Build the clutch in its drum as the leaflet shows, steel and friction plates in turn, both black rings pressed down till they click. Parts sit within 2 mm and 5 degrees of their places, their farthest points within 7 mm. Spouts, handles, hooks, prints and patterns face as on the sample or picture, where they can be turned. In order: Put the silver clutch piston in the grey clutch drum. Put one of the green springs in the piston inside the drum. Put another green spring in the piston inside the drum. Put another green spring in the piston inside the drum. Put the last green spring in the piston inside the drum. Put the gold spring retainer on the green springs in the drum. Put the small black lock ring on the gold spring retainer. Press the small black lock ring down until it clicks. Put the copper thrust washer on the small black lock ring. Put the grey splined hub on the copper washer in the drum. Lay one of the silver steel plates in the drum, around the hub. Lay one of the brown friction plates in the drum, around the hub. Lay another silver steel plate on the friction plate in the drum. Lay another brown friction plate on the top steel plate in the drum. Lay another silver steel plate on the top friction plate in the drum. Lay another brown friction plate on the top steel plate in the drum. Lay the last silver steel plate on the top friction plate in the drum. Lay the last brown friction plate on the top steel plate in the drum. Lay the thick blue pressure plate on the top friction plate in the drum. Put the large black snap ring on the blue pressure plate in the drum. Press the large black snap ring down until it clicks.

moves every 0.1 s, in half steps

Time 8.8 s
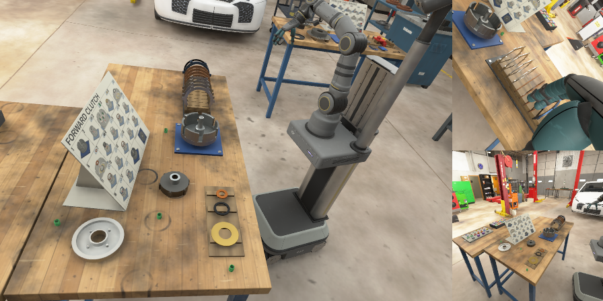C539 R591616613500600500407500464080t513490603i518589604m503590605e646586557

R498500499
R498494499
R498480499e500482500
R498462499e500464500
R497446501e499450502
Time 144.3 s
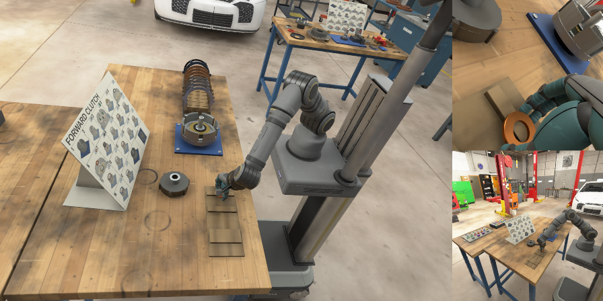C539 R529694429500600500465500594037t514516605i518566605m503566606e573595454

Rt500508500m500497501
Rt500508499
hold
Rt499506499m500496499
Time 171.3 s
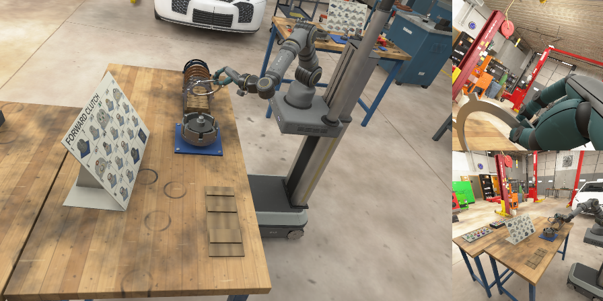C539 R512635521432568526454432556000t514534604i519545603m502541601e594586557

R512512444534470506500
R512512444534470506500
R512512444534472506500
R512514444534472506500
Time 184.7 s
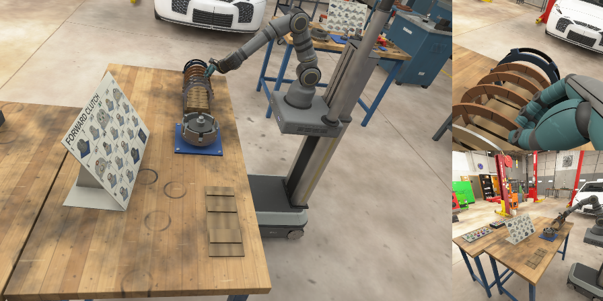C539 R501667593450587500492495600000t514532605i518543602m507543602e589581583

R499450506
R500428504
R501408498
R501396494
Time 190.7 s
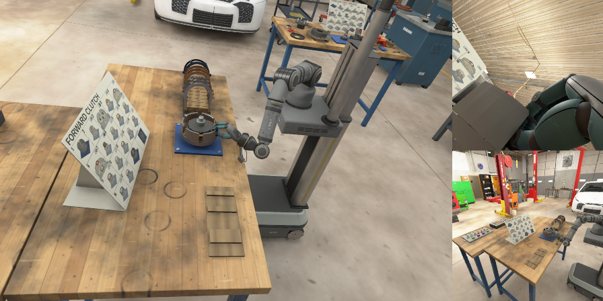C539 R517680501412536530465407507000t514529605i518541601m506541600e584627535

Rm499496498
Rt500508497i500497498m499497498
R499498502t500503499i500499499m500499499
R499496502t500499500i500501500m500501500
Rt500499500
Rt500498500i500502500m500502500
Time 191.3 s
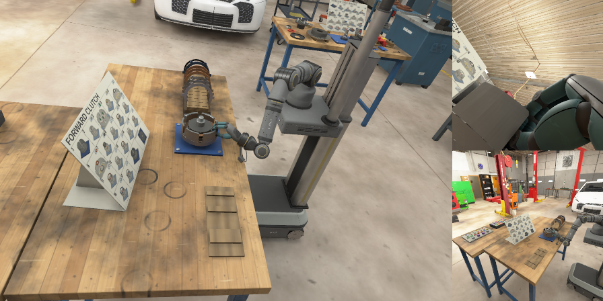C539 R517680501412536530464407507002t514528605i518542601m506542601e584626535

Rt500498500i500503501m501503500
Rt500493500i500508502m501507501
Rt499488499i501515503m502513503
Rt498488499i501514503m500513504
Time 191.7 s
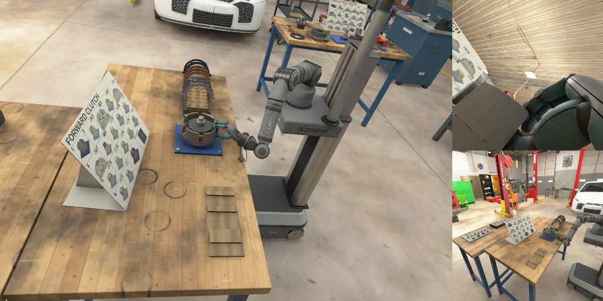C539 R517679501412536530465407507017t514522605i519553604m508552602e584626535

Rt498490498i501510502m500510503
Rt498490499m498505502
R501502503500500500500m498503501
R501504503t498490501
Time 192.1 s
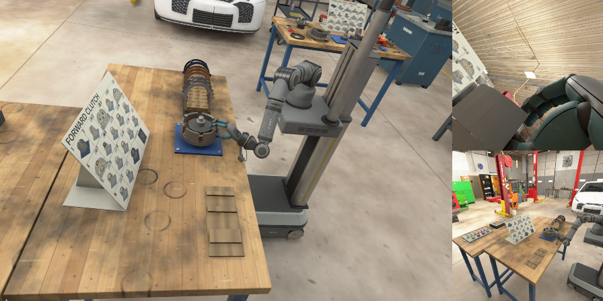C539 R517679501412536530465407508026t514521602i519559605m506559605e584626535

R501504503
Rt497490501
R501502503t497489501i501501500
R502500501
R502498501t497489501
R503498502t498490501
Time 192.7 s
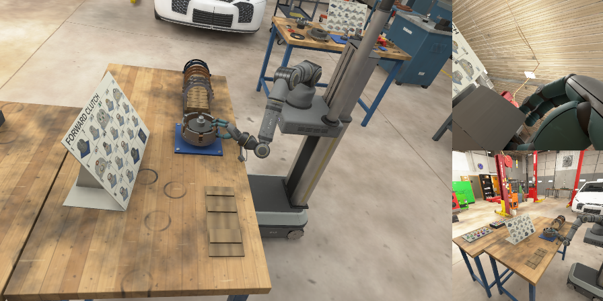C539 R517678500412536530465407508029t512518603i520560605m505560605e584626535

R506500501t498491501
R510500499t498492501
R514502497t498492501
R517502494t498493501
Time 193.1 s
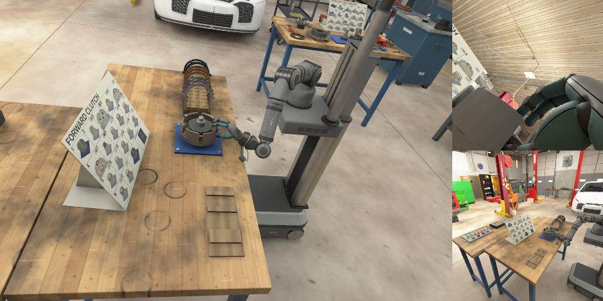C539 R518678500411536530465407508031t512516604i520560605m505560605e584625535

R520502493e518496490
R523498493t499494501e523494486
R528488491498502496500e529480487
R532472489494506490500t500496501e529466490
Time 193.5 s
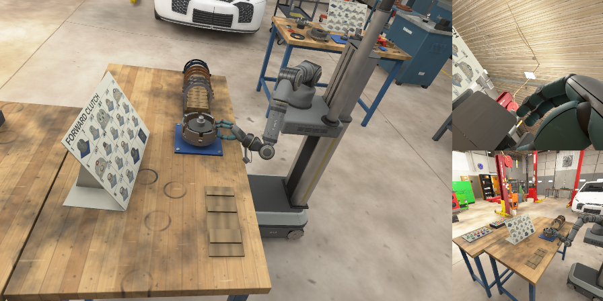C539 R522678498412536530464407508035t511512605i520560605m505560605e588624533

R530448488488510481500t501504499e525444501
R523430488484514472500t502507499
R507416497481514465500
R490410506480512463500
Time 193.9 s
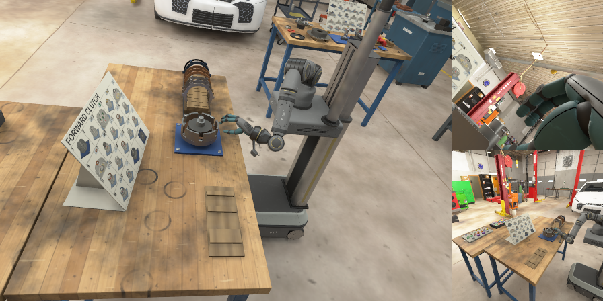C539 R527667496420551532452414518031t512517605i520560605m505560605e591612535

R469408521479510462500
R456412534476508462500
R453422556472512469500
R457438572469518477500
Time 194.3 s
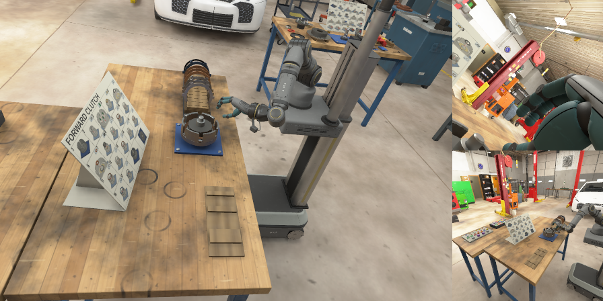C539 R521653501436572527436431533029t513518604i520560605m505560605e590597546

R465460586468526488500
R471478592468532495500
R476488595468534499500
R479492597468534502500
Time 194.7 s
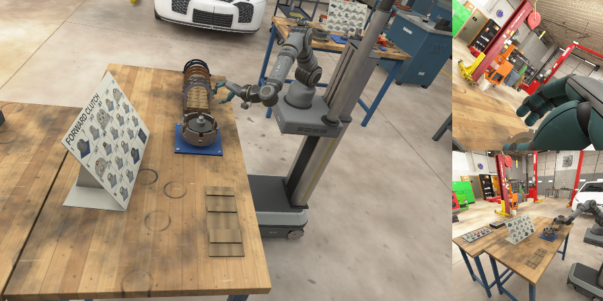C539 R516648517444580522441443557029t513518604i520560605m505560605e590589556

R480492595468534502500
R480492595470534503500e500476547
R480492595470534503500
R479494597470534503500
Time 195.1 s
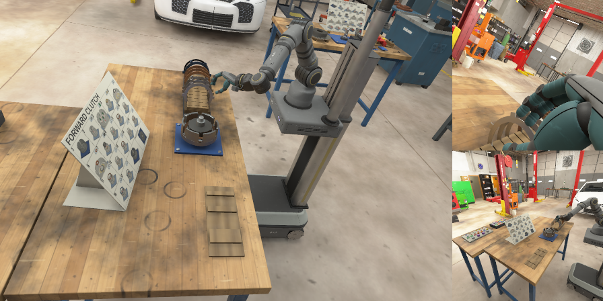C539 R513646533447583518456455578029t513518604i520560605m505560605e591585564

R480494595468534502500
R480494595468534502500
R480492595468534502500
R481496598469534500500
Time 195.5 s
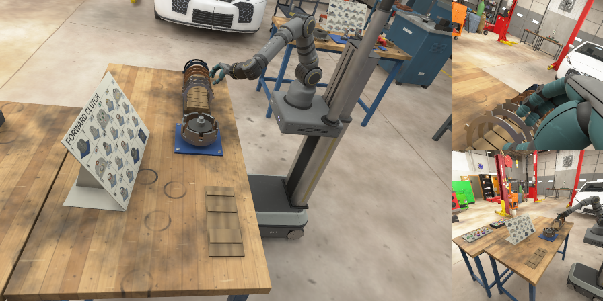C539 R510646550448585512474471592029t513518604i520560605m505560605e593581571

R480510595471534501500
R482532589473532503500
R487562565480522502500
R492582537487512502500
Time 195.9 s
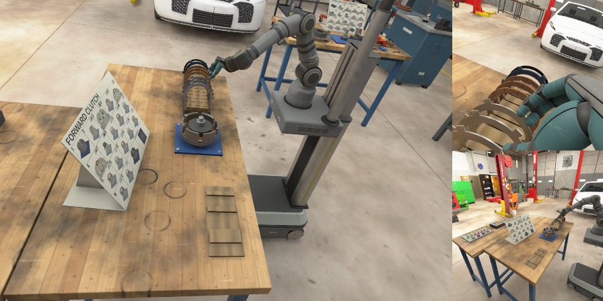C539 R507650566449586507493487599029t513518604i520560605m505560605e593580576

R498576515
R500556504498502499500
R501530503
hold
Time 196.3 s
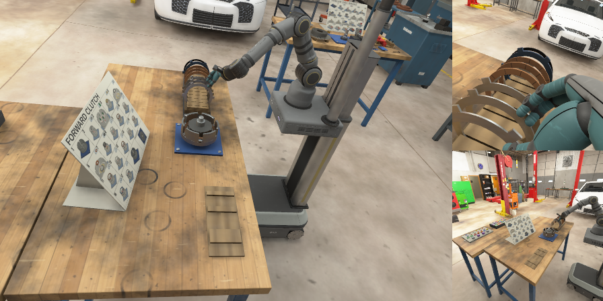C539 R507662567449586506495490599029t513518604i520560605m505560605e589583575

hold
R500498500
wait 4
R500500500
hold
hold
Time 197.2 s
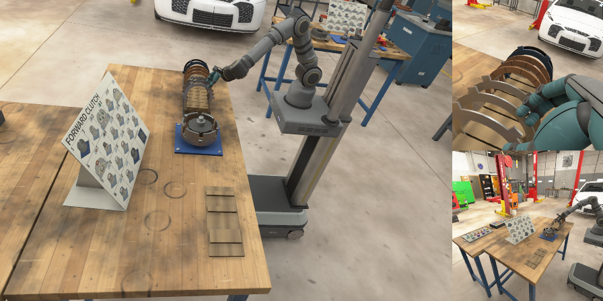C539 R507662567449586506495490599029t513518604i520560605m505560605e588583575

R499502502t500505500i500495500m500495500
Rt500510500i500491500
R496506502t500505500i500496500m500495500
R495508501t500504500i500496500m500495500
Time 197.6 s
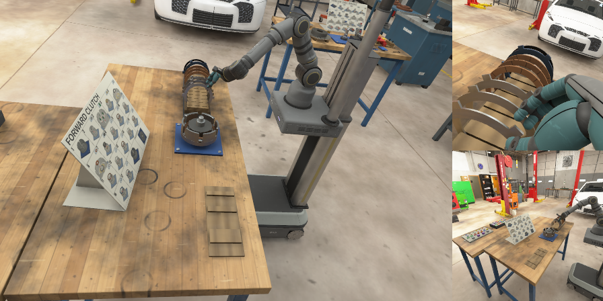C539 R507663567449586507495490599017t513525605i520554605m505555605e588583575

R493512503i499499500m500499500
R492514502501500503500t501507498i499496499m500497499
R490516501t500501500i500499500m500499500
R490518501t500507498i500497499m500496499
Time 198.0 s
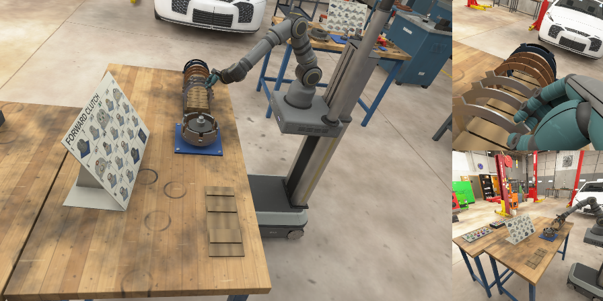C539 R505665567448585507495489599011t513528604i520552605m505552605e586584574

R492512502t499499501i500500501m500499501
Rt500504499i500499500m500498499
Rt501510497i499495499m500495498
Rt500498500i500500501m500501500
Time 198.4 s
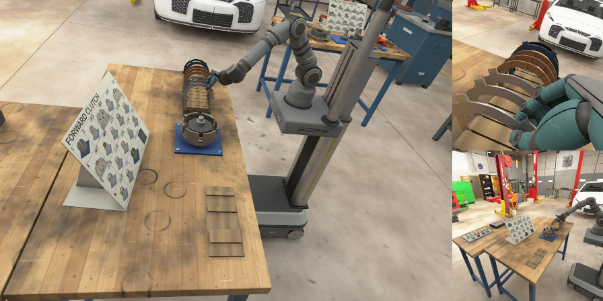C539 R504667567448585507495489599002t513534602i519549604m505548604e585585574

Ri500501500m500502501
Rt499493502
Rt501507499i498490496m498491495
Ri498490496m498491495
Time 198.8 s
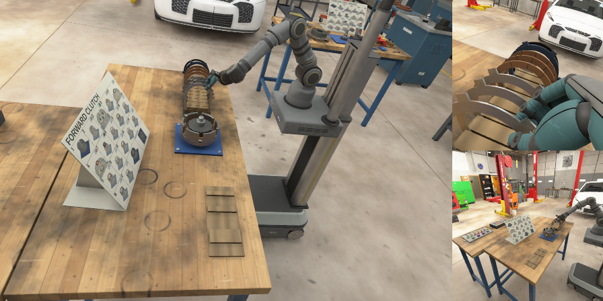C539 R504666567448585507495489599002t513532604i519546603m504547603e585585574

Rt501510498i498490496m499491496
Rt501510498i499491495m500493497
Ri499491495m501493496
Rt501512497i499491495m501492495
Rt501513496m501491495
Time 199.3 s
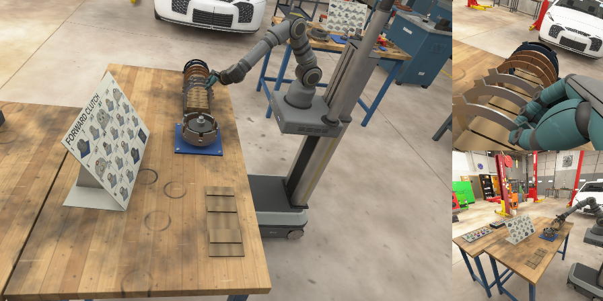C539 R504666567448585507495489599000t513532605i518543602m505543601e585585574

Rm500491494
hold
hold
R500490504
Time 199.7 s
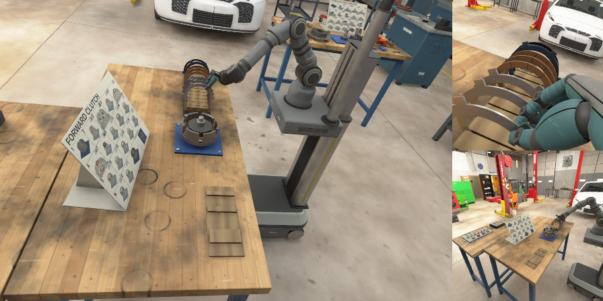C539 R504666567448585507495489599000t513532605i518542602m503543601e585585574

R499476506
R499452506
R501432503
R502414489
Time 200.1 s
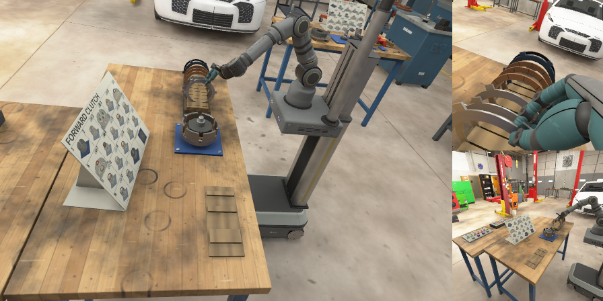C539 R504658568448585507495489599000t512531605i518542601m503542600e588583575

R502404478
R502392473
R504388474503498499500
R507398465511490502500
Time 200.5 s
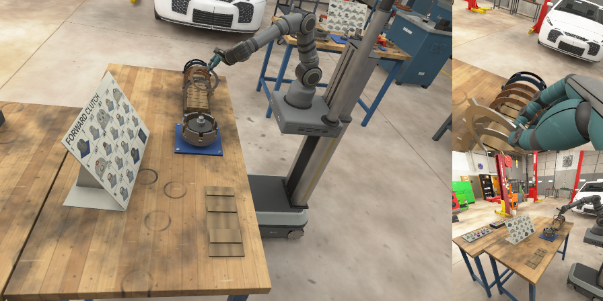C539 R505639563448585507495489599000t513531605i518542601m503540599e594579576

R510420452521482503500
R511452439529476506500
R512480433534474506500e494508483
R512500433534472506500
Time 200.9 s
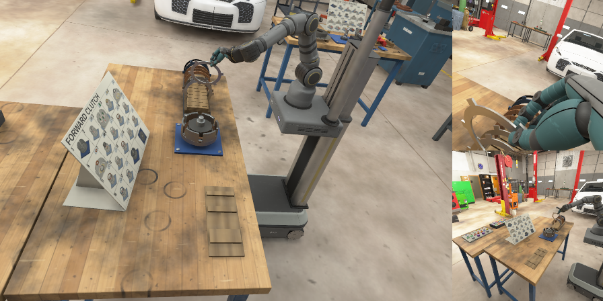C539 R507631552445582514481471594000t513531605i518542601m503540599e596579573

R512508433534472506500
R512512433535472504500
R515512432535472504500
R515514432534470506500
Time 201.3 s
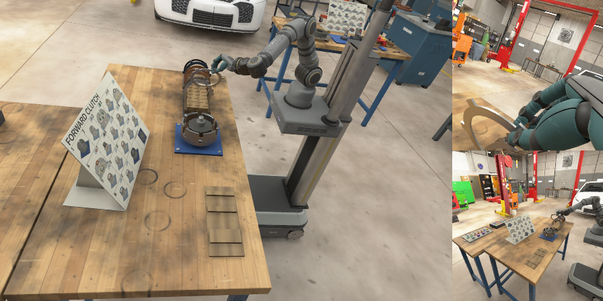C539 R509633540440577521467451581000t513531605i518542601m503540599e594581568

R514512434534470506500
R512512433534472506500
R514512434534472506500
R514512434534472506500
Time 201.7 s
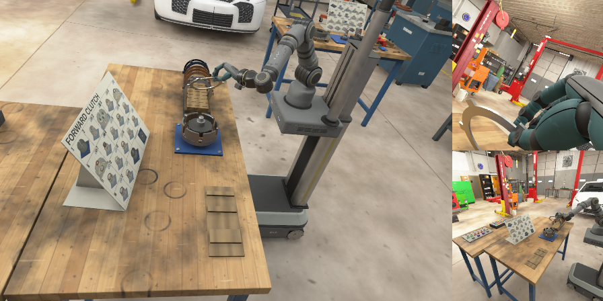C539 R511635528433570525456435562000t513531605i518542601m503540599e592584563

R513512435534472506500
R513512435534472506500
R514512434534470506500
R514512434534470506500
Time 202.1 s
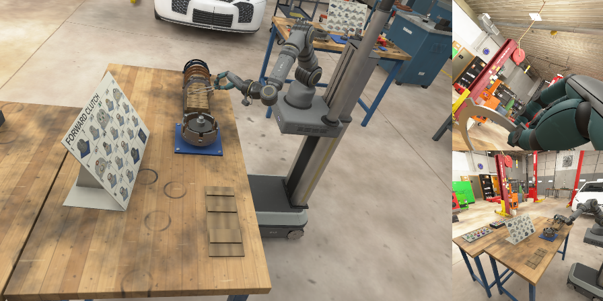C539 R513637516426562527449423538000t513531605i518542601m503539599e592588557

R513514435534472506500
R512518437534472506500
R511528442533474511500m501499500
R509552454530480516500
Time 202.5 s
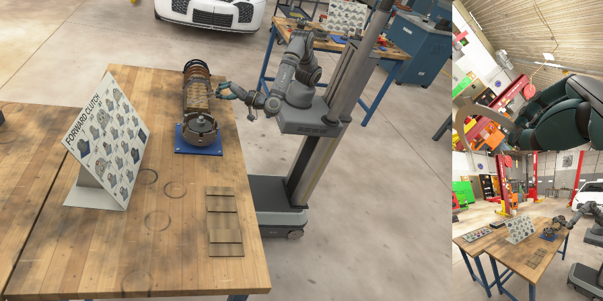C539 R515641504419552526449415512000t513531605i518542601m504540600e591592551

R506570471525486520500m501498500
R501568487517494519500m500495499
R499550497508498514500m500493497
R498526503502500508500m500492494
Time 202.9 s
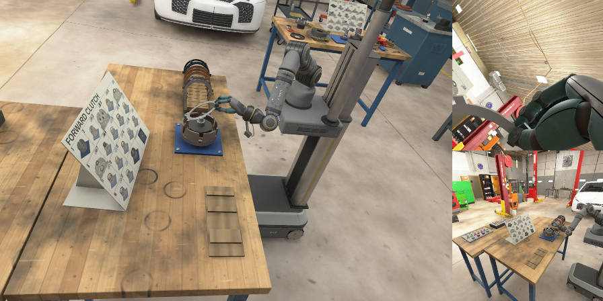C539 R516651501413541528458409502000t513531605i518542601m504541602e589601544

R498510503m500491494
hold
hold
hold
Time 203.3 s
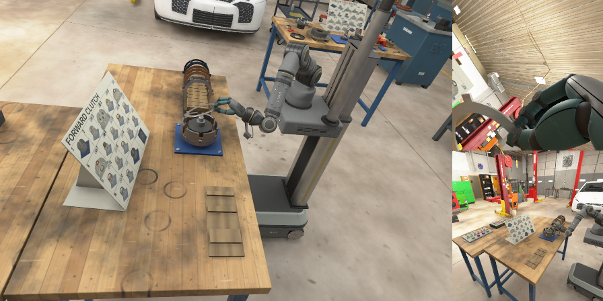C539 R515652501413540528458409502000t514530606i518542601m505539600e588602543

hold
hold
hold
hold
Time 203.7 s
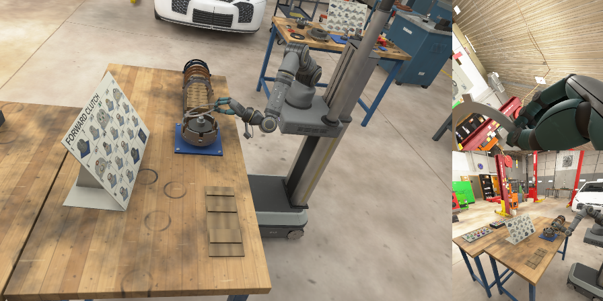C539 R515652501413540528458409502000t514530606i518542601m505539600e588602543

R499508502504498500500
R498518503507496500500
R496524502510496499500
R496524502508496498500
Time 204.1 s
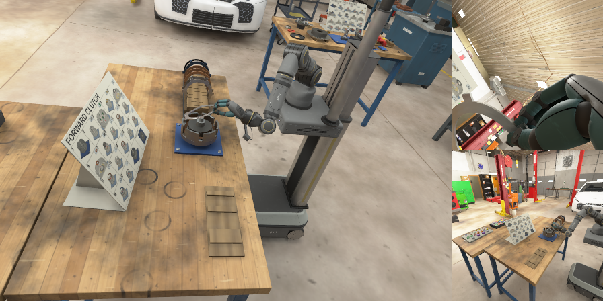C539 R515655501412540528458409497000t514530606i518542601m505539600e588603543

R499528502507498500500
R501532503
R502538501502500504500
R502544501501500505500
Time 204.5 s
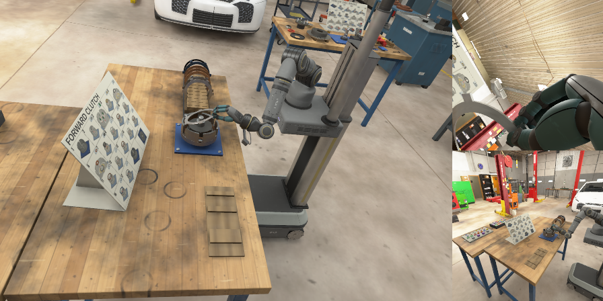C539 R515661501412538528459409494000t514530606i518542601m505539600e587607541

R502548501503500507500e487546483
R502548501503500507500
R504544500
R507538500
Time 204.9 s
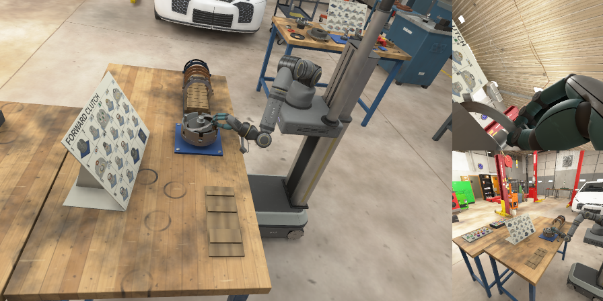C539 R516670501411535529461408493000t514530606i518542601m505539600e585614538

R508536498
R508534498
R505532499
R504528500
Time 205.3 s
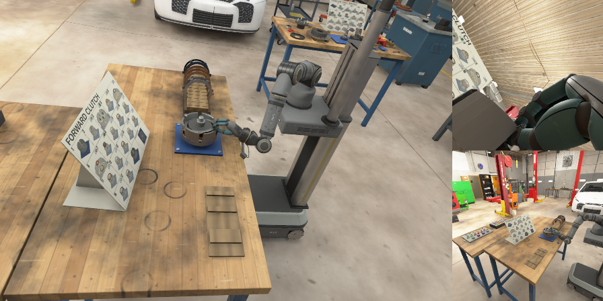C539 R517676500411535529462408493000t515530606i518541601m505538600e585620536

R501520503t499511496m499495496
R501510503i499494497m500497497
hold
Ri500497498m499498498
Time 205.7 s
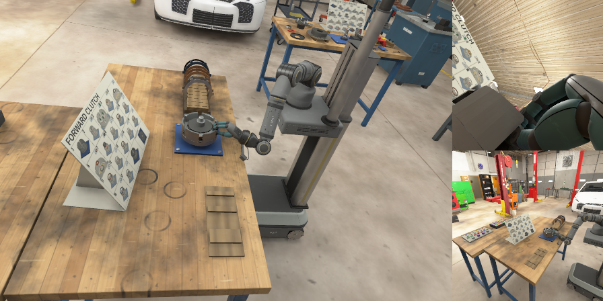C539 R517678500411535529462408493000t515530605i518540600m506539600e585622535

hold
Rt498509498i500497499m499498499
Rt499503500i499499500m500499500
Rt500499500i499500500m501500500
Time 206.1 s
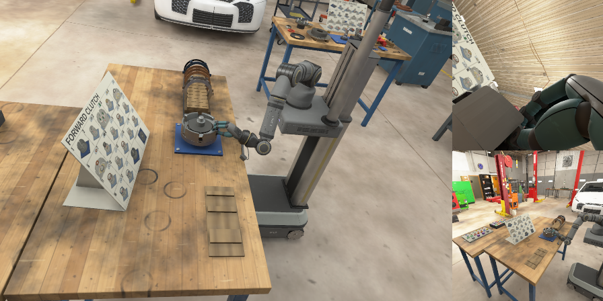C539 R517678500411535529462408493000t515529606i518541601m506540600e585622535

Rt500498500i500501500m501501500
Ri500502500m501502500
Rt500497499i500503500m501503500
Rt499493499i500507501m501507501
Rt497489498i501514503m501512503
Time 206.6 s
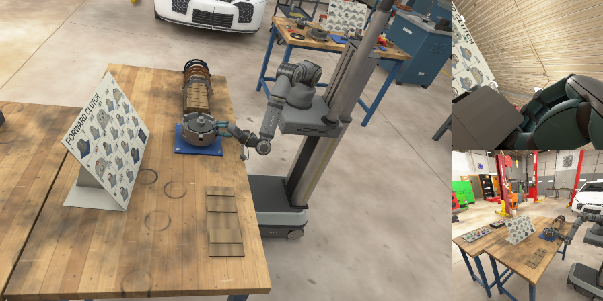C539 R517678500411535529462408493008t516524605i518546601m507545600e585621535

Rt496490498i501513504m500513504
Rt495493499i501509503m500510504
Rt495496499m500506502
R501500503t495497500m499503502
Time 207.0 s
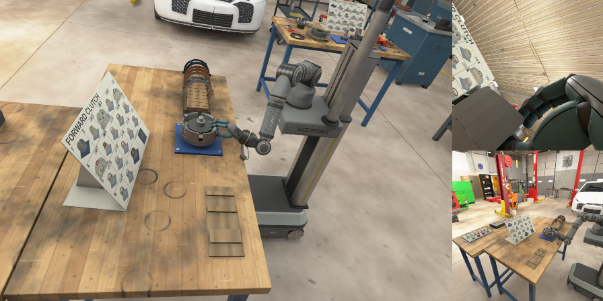C539 R517677500411535529462408493025t515518604i519557605m507557605e585621535

R503500502t494498500
R506500501i501501500
R509500501t494499500
R512500500t494499500
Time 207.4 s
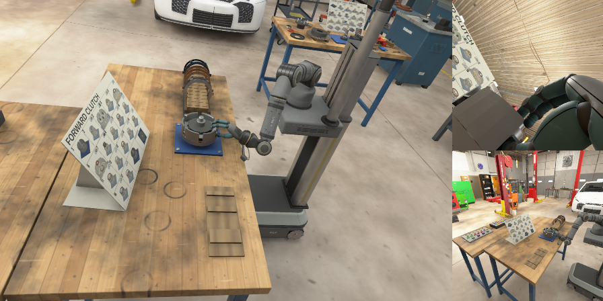C539 R518678500411535529462408493027t514518604i520558605m506558606e585622535

R517498499t494500500
R518498497t494501500
R521496496
R526492492498502499500t494501500
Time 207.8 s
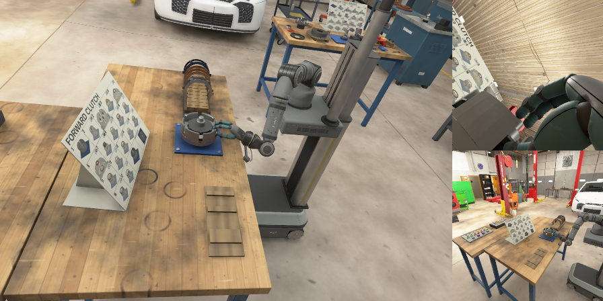C539 R521677498411535529462408493026t512519604i520558605m506558606e586621534

R531484491495504497500
R529470490486510492500t497501500e524476491
R524460491479518488500t503501500e528464496
R517448491474522482500t505501500e528454500
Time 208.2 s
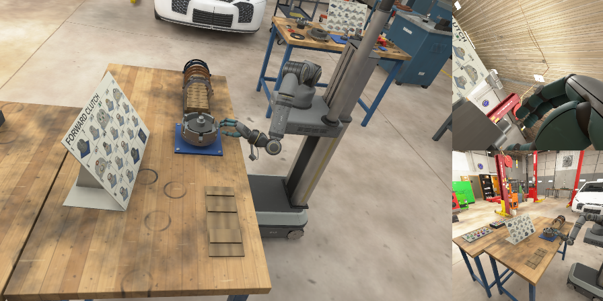C539 R526672497415542532457410504025t509520604i520558605m506558606e590617533

R509440496471522478500e516448512
R495428501472518472500
R479420511473514468500
R464414525475510464500
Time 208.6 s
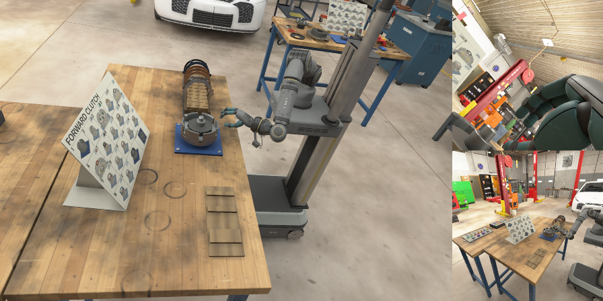C539 R526660497427561531444421524024t513520604i520558605m506558606e591606537

R456416543475508464500
R453428572473512470500
R455444594471518478500
R465466614469524489500
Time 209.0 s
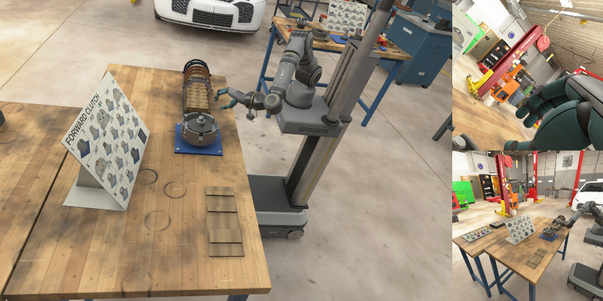C539 R518649509442577524434437542024t513521604i520558605m506558606e591592551

R470482624470528496500
R476492630470530499500
R476494630469530500500
R478494631469530500500
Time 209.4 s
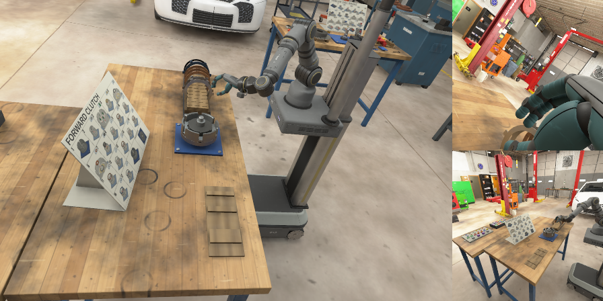C539 R514647532446582519443448563024t513521604i520558605m506558606e593584563

R476494630471530501500
R476494630471530501500
R477494628471530501500
R479494629469530500500
